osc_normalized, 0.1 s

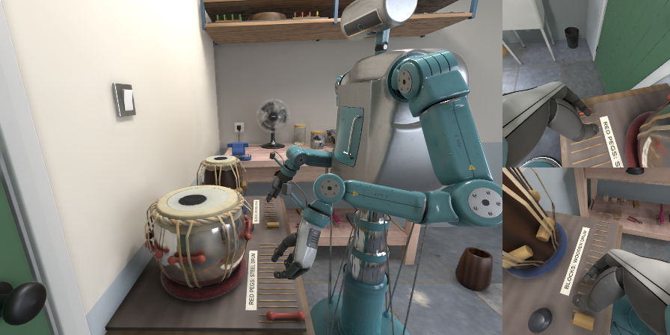R 391 -119 110, 57 41 -71, -10 -82 -56, 19, tips 15 24 124, 15 70 126, 7 44 74. L 401 356 139, 60 -35 -72, 8 -87 49, 11, tips 16 -29 124, 15 -65 126, 7 -44 75. Base. Camera 449 854 526, 1 -96 -27, -100 -1 -3

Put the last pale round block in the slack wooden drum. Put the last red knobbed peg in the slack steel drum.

[-0.037, 0.080, -0.036, -0.082, 0.056, 0.044, 0.60, 0.000, 0.000, 0.000, 0.000, 0.000, 0.000, 0.000, 0.000, 0.000, -0.034, 0.025, -0.051, 0.095, 0.052, -0.034, 0.77, 0.000, 0.000, 0.000, 0.000, 0.000, 0.000, 0.000, 0.000, 0.000, 0.000, 0.000, 0.000]
